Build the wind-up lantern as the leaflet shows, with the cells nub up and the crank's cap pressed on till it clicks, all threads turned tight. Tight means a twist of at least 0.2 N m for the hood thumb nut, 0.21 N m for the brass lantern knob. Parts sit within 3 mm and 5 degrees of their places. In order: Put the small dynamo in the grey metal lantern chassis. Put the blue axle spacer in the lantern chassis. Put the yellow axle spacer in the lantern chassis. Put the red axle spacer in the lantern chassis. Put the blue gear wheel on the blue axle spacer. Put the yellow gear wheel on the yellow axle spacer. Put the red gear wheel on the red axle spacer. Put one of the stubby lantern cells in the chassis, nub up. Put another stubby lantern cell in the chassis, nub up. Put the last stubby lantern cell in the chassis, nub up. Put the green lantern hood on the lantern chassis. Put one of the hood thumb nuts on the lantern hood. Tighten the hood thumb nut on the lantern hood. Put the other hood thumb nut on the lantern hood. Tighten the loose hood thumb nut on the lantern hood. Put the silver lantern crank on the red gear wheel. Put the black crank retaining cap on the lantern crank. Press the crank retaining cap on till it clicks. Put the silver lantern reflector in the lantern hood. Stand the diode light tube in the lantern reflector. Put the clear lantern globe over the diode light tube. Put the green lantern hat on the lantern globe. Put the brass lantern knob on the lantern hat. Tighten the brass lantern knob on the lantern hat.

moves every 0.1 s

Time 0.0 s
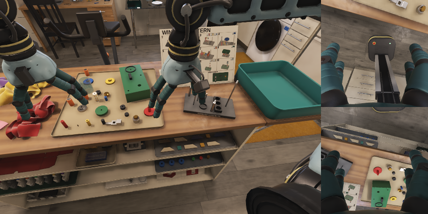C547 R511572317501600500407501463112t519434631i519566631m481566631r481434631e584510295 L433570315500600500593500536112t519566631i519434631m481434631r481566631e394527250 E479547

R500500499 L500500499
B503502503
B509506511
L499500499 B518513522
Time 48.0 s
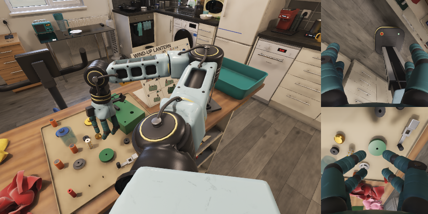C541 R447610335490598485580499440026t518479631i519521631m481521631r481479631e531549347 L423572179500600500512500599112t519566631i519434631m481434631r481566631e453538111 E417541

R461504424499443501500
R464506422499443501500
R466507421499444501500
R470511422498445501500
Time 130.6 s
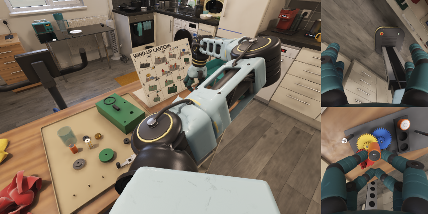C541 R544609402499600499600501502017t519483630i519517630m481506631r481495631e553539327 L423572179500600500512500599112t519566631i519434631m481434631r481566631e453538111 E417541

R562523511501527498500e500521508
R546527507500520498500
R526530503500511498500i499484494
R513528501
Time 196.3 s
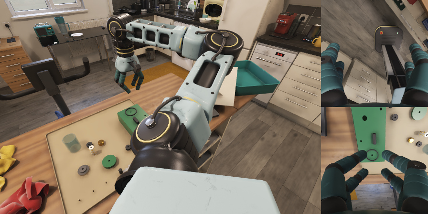C541 R470587377500600500419500442023t519480631i519520631m481520631r481481631e537538342 L423571179500600500512500599112t519566631i519434631m481434631r481566631e453536112 E417541

hold
hold
hold
hold
B497496497
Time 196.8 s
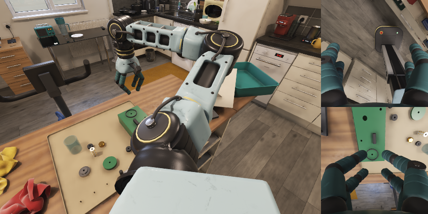C541 R470588377500600500419500442023t519480631i519520631m481520631r481481631e537540342 L423572179500600500512500599112t519566631i519434631m481434631r481566631e453538111 E417541

B490487491
B481475483
B474465475
B467457469
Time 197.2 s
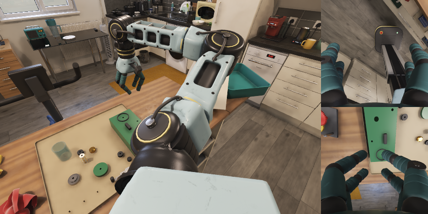C541 R471587377501600500419501442023t519480631i519520631m481520631r481481631e540540343 L424573179500600501512499599112t519566631i519434631m481434631r481566631e455538113 E417541

B463451465
B460448463
L500500498 B461449463
B463453466
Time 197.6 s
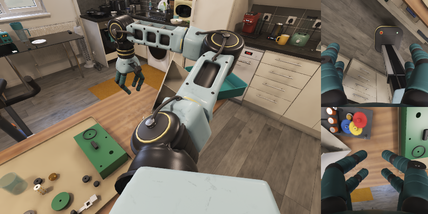C541 R470588376500600500419500442023t519480631i519520631m481520631r481481631e537539341 L423572178500600500512500599112t519566631i519434631m481434631r481566631e453538110 E417541

B468458470
B474465475
B481475482
B490487490
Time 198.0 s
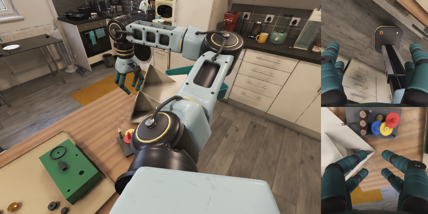C541 R469588376500600500419500442023t519480631i519520631m481520631r481481631e538539341 L423572178500600500512500599112t519566631i519434631m481434631r481566631e453538111 E417541

B496493495
B496489493
B492477487
B487465480
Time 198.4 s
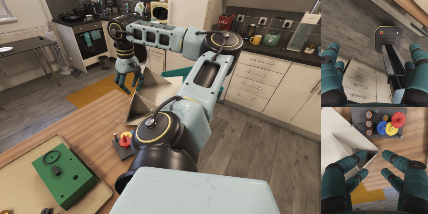C541 R470587377501600501419501442023t519480631i519520631m481520631r481481631e539540345 L423573179501600501512499599112t519566631i519434631m481434631r481566631e455538115 E417541

B482455474
B479448469
B477443466
B477442466
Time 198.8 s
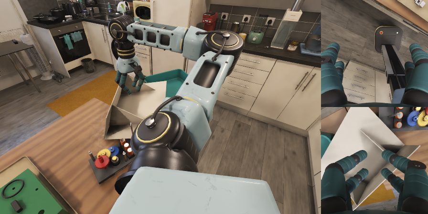C541 R470588376500600500419500442023t519480631i519520631m481520631r481481631e537539341 L424572178500600500512500599112t519566631i519434631m481434631r481566631e453538110 E417541

B477443467
B479448469
B482454473
B486463478
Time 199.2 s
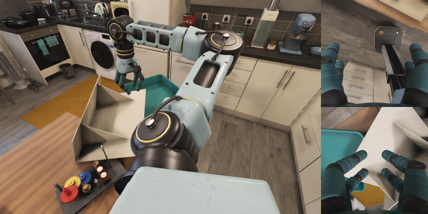C541 R470588376500600499419500442023t519480631i519520631m481520631r481481631e537539341 L423572178500600500512500599112t519566631i519434631m481434631r481566631e453538110 E417541

B490474484
B494486491
hold
hold
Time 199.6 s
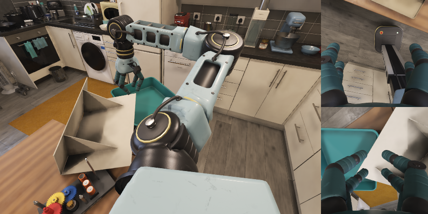C541 R469588375500600500419500442023t519480631i519520631m481520631r481481631e537539340 L423572177500600500512500599112t519566631i519434631m481434631r481566631e453538109 E417541

hold
hold
hold
hold
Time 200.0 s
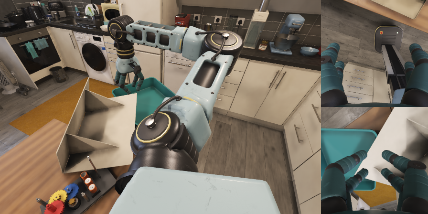C541 R470588377500600500419500442023t519480631i519520631m481520631r481481631e538540342 L423572179500600500512500599112t519566631i519434631m481434631r481566631e453538112 E417541

hold
hold
hold
E510502
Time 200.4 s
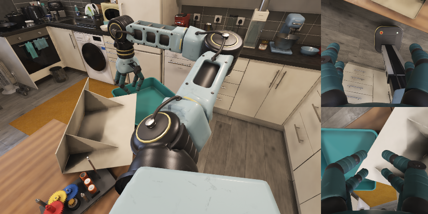C541 R470588377500600500419500442023t519480631i519520631m481520631r481481631e537540342 L423572179500600500512500599112t519566631i519434631m481434631r481566631e453538111 E417541

E532505
E558509
E571511
E562510
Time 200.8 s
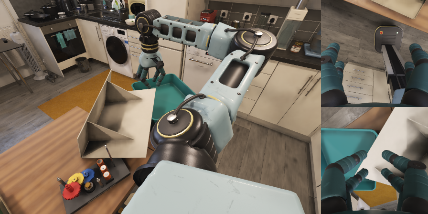C542 R491587379500600500411500454023t519480631i519520631m481520631r481481631e553539335 L417571190500600500526500597112t519566631i519434631m481434631r481566631e438537119 E425542

hold
hold
hold
hold
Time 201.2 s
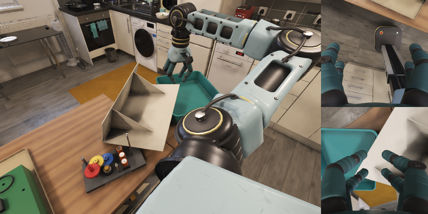C544 R517587379500600500405500470023t519480631i519520631m481520631r481481631e571538325 L412571205500600500542500591112t519566631i519434631m481434631r481566631e420537131 E435544

hold
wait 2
R505497498500491500500t500494499i500506500m500506500r500493500
R510495498500481500500t500494499
R516496498500465500500t500495500
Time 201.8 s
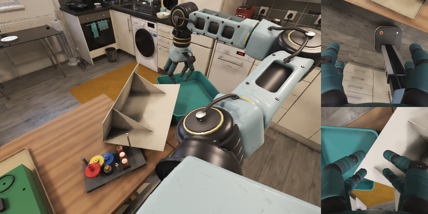C544 R519586379500600500407500463031t519476631i519524631m481524631r481476631e572538324 L412571205500600500542500591112t519566631i519434631m481434631r481566631e420537132 E435544

R521499497500454500500
R525504497500445500500e512507487
R527509497501441500500e513508485
R528518497501439500500e513510485
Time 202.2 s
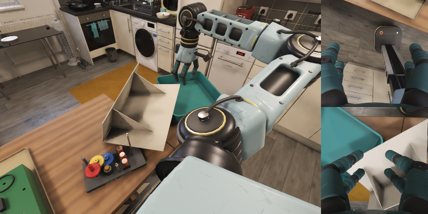C544 R526587378500600500440500420035t519474631i519526631m481526631r481474631e575540320 L412571205500600500542500591112t519566631i519434631m481434631r481566631e420537132 E435544

R528528496500439500500e513510484
R526543497500443500500e512511485
R523557497500449500500e510513488
R518567497501461500500
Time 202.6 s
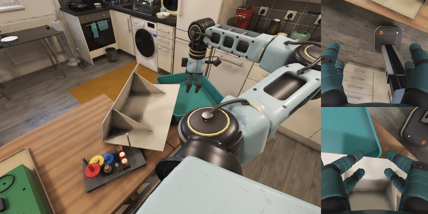C544 R534599378500600499500499400035t519474631i519526631m481526631r481474631e578543316 L412571205500600500542500591112t519566631i519434631m481434631r481566631e420537132 E435544

R513571497501472500500
R509565497501483500500
R505555498501490500500e497509507
R503540499e497509507
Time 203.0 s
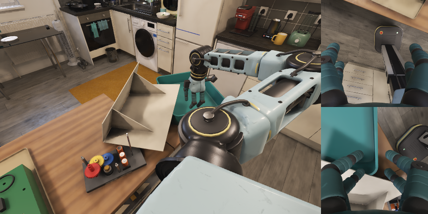C544 R537619377500600499524499403035t519474631i519526631m481526631r481474631e579546316 L412571205500600500542500591112t519566631i519434631m481434631r481566631e420537132 E435544

R501527498
R501514498
R501506498
hold
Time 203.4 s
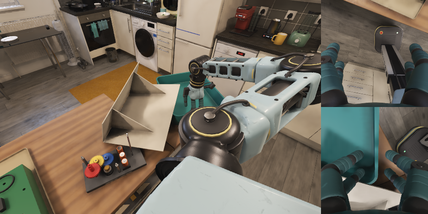C544 R538628377500600500527500404035t519474631i519526631m481526631r481474631e578548317 L412571205500600500542500591112t519566631i519434631m481434631r481566631e420537132 E435544

R500500499
hold
hold
R501509500
R501519501
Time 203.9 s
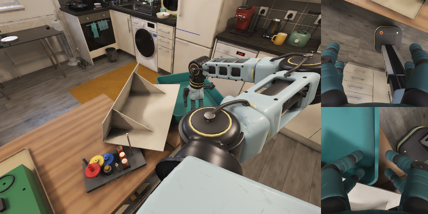C544 R537628377500600500527500404035t519474631i519526631m481526631r481474631e578548317 L412571205500600500542500591112t519566631i519434631m481434631r481566631e420537132 E435544

R501528501
R501531501
R501528500
R501524500
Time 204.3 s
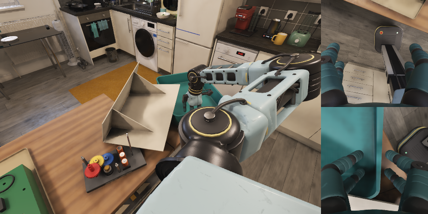C544 R538639378500600500527500404035t519474631i519526631m481526631r481474631e576549321 L412571205500600500542500591112t519566631i519434631m481434631r481566631e420537131 E435544

R501515499
hold
hold
Rt500505500i500495500m500496500r500504500
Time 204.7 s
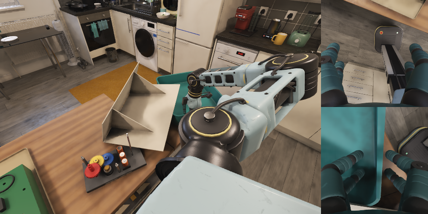C544 R538642378500600500527500404035t519474631i519526631m481526631r481474631e575550322 L412571205500600500542500591112t519566631i519434631m481434631r481566631e420537132 E435544

hold
Rt500505500m500496500r500504500
Rt500505500i500496500m500496500r500504500
Rt500505500i500496500m500496500r500504500
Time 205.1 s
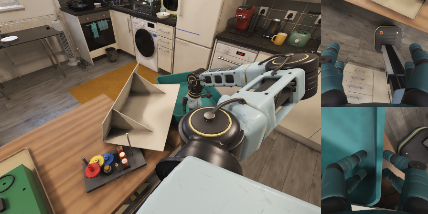C544 R538642378500600500527500404023t519481631i519520631m481521631r481479631e575550322 L412571205500600500542500591112t519566631i519434631m481434631r481566631e420537132 E435544

Rt500505500i500496500m500496500r500504500
Rt500505500i500496500m500496500r500504500
Rt500505500i500496500m500496500r500504500
Rt500505500i500496500m500496500r500504500
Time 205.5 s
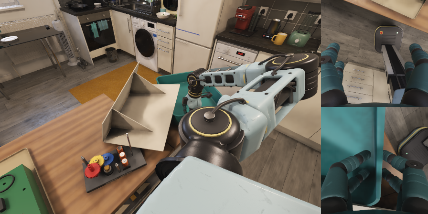C544 R538642378500600500527500404013t519487631i519516631m481517631r481483631e575550322 L412571205500600500542500591112t519566631i519434631m481434631r481566631e420537132 E435544

Rt500505500i500496500m500496500r500504500
Rt500505500i500496500m500496500r500504500
Rt500505500i500496500m500496500r500504500
Rt500505500i500501500m500496500r500504500
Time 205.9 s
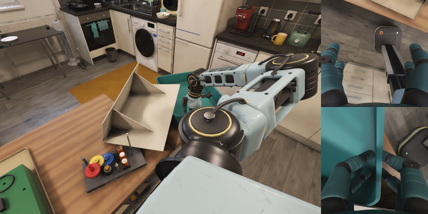C544 R538642378500600500527500404003t519494631i519512631m481513631r481488631e575550322 L412571205500600500542500591112t519566631i519434631m481434631r481566631e420537132 E435544

Rt500503500i500501500m500496500r500504500
Rm500501500r500504501
Rr500504501
Rr500504500
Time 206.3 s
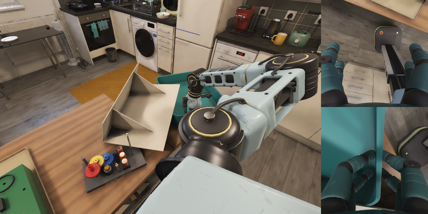C544 R538642378500600500527500404002t519495631i519514631m481513631r481492631e575550322 L412571205500600500542500591112t519566631i519434631m481434631r481566631e420537132 E435544

R500500499t500505498i500492497m500491497r500507497
Rt500516490i500475487m500474487r500523486e501504499
Rt500525482i500463474m500462474r500534473
Rt500527480i500461470m500460469r500535470
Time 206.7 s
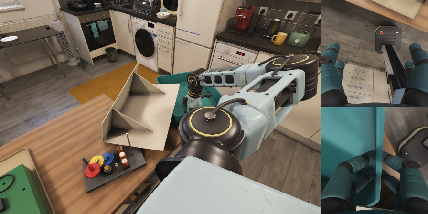C544 R538642378500600500527500404000t519498630i519510630m481510630r481497629e575551322 L412571205500600500542500591112t519566631i519434631m481434631r481566631e420537132 E435544

Ri500462471r500534471
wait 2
R499498499
R497499498
R494499498500500499500
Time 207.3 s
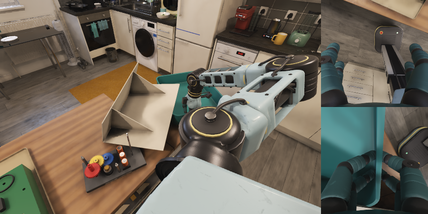C544 R537642378500600500527500404000t519498630i519510630m481510630r481497629e576551322 L412571205500600500542500591112t519566631i519434631m481434631r481566631e420537132 E435544

R493499497
R492498497
R492498497
R492498497
